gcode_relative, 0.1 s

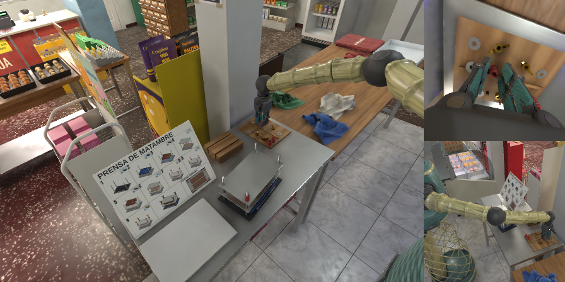R 899 -512 904, -1 0 -100, -100 -2 1, 28. Base. Camera 275 301 1722, 59 -43 -69, -65 -76 -8

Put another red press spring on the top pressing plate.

G91 G1 X-0.2 Y0.5 Z-0.4 A0.0 B0.0 C0.0 S0.0
